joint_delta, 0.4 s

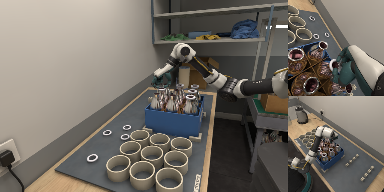R joints 41 54 97 65 -96 -8, 506 -459 1105, 1 -1 -100, 95 31 1, 11, tips 17 29 105, 18 66 106, 6 43 75, -10 41 66, -21 39 60. Torso joints 352. Base. Camera 408 422 1409, 20 -91 -36, -98 -20 -5

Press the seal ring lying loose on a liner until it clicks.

R488498489497516489496t501504500i500497500m500500497r500500497l500500498 T499 B500500500
